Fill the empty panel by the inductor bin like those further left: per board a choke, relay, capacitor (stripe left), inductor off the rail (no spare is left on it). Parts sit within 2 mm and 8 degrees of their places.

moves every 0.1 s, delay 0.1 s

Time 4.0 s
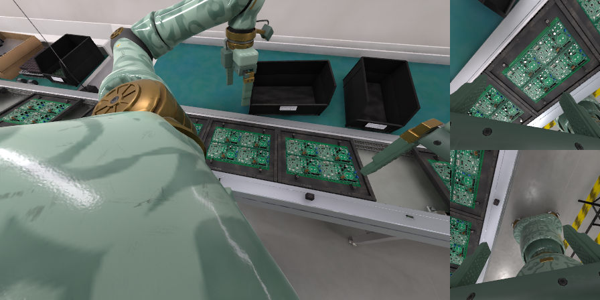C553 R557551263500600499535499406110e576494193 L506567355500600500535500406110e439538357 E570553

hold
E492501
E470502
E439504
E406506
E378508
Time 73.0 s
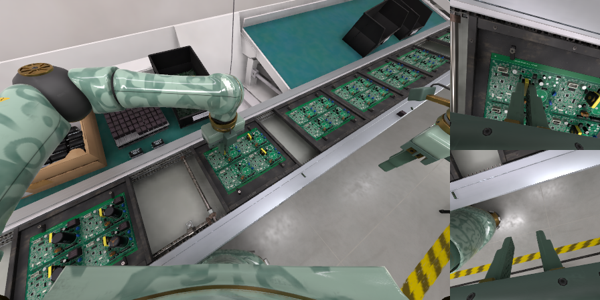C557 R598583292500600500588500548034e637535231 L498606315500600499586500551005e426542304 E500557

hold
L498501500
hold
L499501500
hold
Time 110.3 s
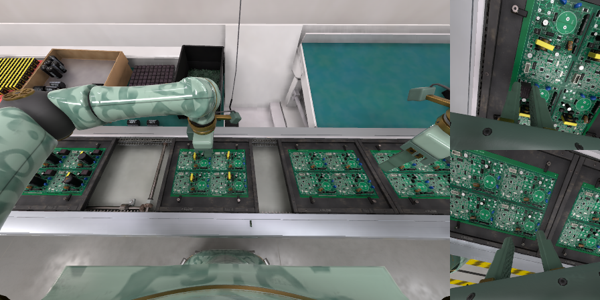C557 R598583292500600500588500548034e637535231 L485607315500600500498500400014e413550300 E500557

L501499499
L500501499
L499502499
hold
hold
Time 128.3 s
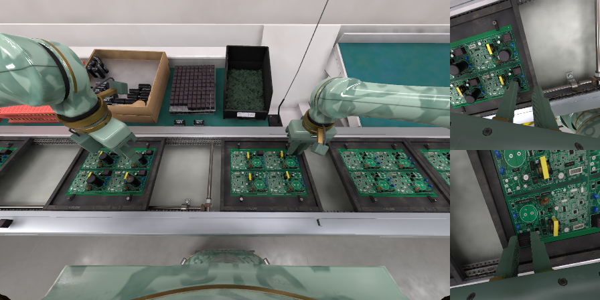C557 R555607316499600501400499500018e617536279 L439583297500600500587500451022e372529269 E500557

hold
R499500498
R499499498
R500499498
R501500498
hold
R500500500
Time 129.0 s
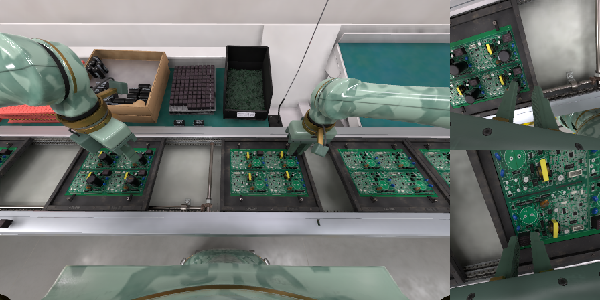C557 R555607315499600500400499500018e617536279 L439583297500600500587500451022e372529269 E500557

R499500501
hold
R500500501
R501500500
hold
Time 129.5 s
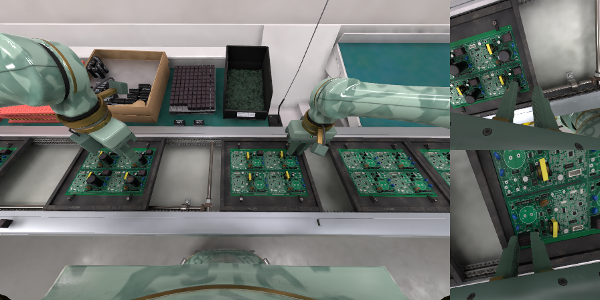C557 R555607315499600500400499500018e617536279 L439583297500600500587500451022e372529269 E500557

R500500499
R499500498
hold
R499500499
R499500500
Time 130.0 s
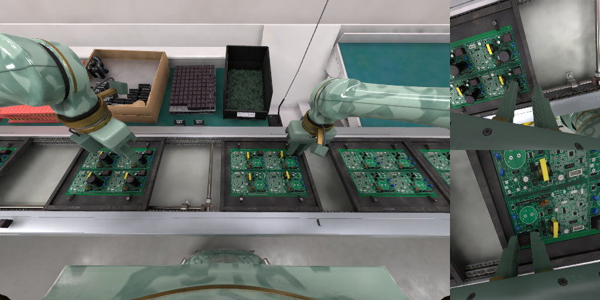C557 R555607315500600501400500500018e617536279 L439583297500600500587500451022e372529269 E500557

R499501500
R500502500
hold
R500500499500500500500
R500499499
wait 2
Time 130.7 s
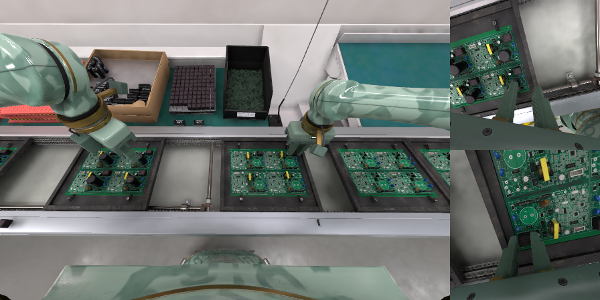C557 R555608315500600500400500500018e617537279 L439583297500600500587500451022e372529269 E500557

hold
hold
R500499499
hold
hold
hold
R500500499500500500510
R500500499500500500508
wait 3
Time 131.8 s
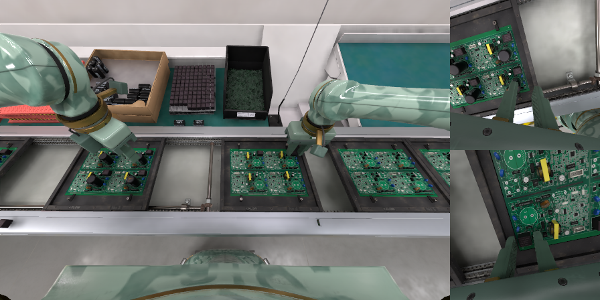C557 R555608315500600500400500500026e617537279 L439583297500600500587500451022e372529269 E500557

hold
R500491500
R504483498500501500508
R520480491500507500500
R538481483500515500500
R553485477500520500500
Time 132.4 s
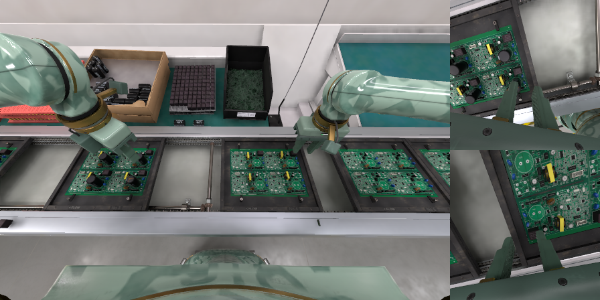C557 R561601313500600501400500507034e620534275 L439583297500600500587500451022e372529269 E500557

R560490473499523500500
R561492472499524500500
R563492472499524499500
R562493472499524499500
R564493472500525499500
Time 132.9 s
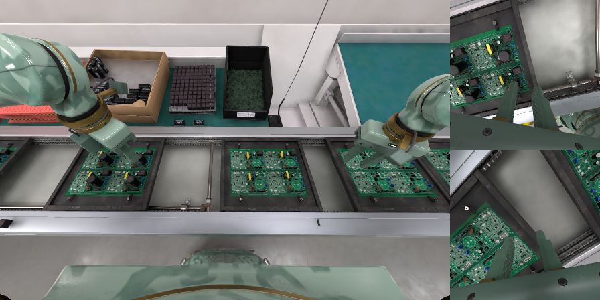C557 R593596299499600500413499549034e635535243 L439583297500600500587500451022e372529269 E500557

R563492472500524499500e501510444
R563492472499524500500e498511451
R563492472499524500500e495510458
R563492472499524499500e494508466
R563493472499524499500
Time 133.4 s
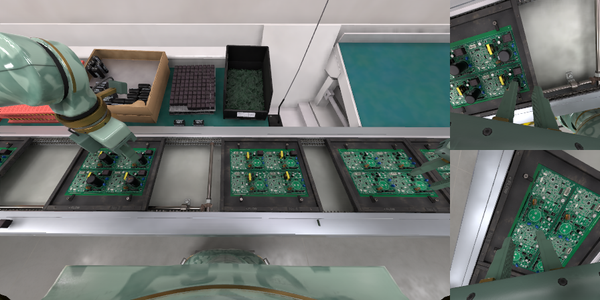C557 R631591283499600501447499585034e635541210 L439583297500600500587500451022e372529269 E500557

R564493472499525499500
R563492472499524499500e496500486
R563491472500524499500e498503494
R563492472500524499500
R562494473500524499500
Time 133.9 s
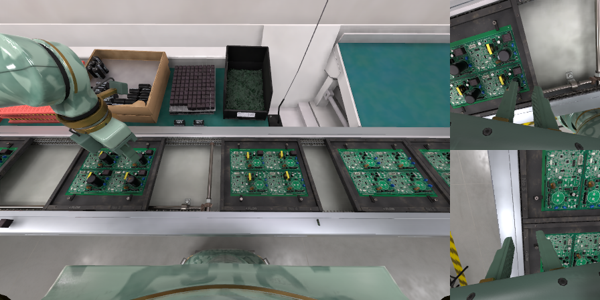C557 R662587270499600500485499599034e633542203 L439583297500600500587500451022e372529269 E500557

R555503476499521499500
R545514480499517499500e503501511
R528519488500510499500e502506508
R511519496500504498500
R503511499
